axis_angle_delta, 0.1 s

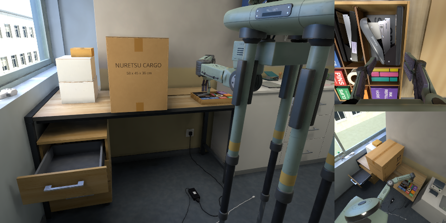R 854 -263 808, 0 0 -100, 98 -21 0, 70. Base. Camera -472 753 1194, 84 -42 -33, -44 -90 2

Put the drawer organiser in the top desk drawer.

position: 0.0 0.0 0.0; rotation: 0.91 -0.42 0.03 0.1; gripper: 7.5
base: 0.0 0.0 0.0
